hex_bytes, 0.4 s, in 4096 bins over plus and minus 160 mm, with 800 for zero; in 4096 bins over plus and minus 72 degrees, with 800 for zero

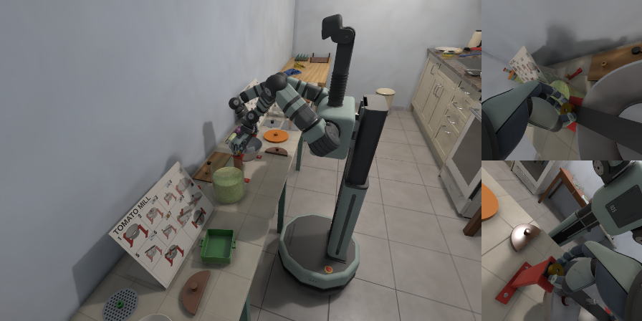R 29 686 1277, 0 100 0, 90 0 -45, 20, tips 11 23 104, 17 55 104, 7 56 104, -8 34 52. L -52 685 1063, 0 100 0, 82 0 58, 18, tips 15 -23 104, 18 -55 105, 0 -52 104, -8 -34 52. Base. Camera 1629, -3 57 82, 100 5 0

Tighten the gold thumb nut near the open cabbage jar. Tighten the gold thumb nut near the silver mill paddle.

7FC7FC80D7FB7FBD31F2B7E87A686D80283B82E80C84783E8008017E380280980C807803D33F4D7CA89486E80D7BE81E80E7BC8348007F97E3800800800
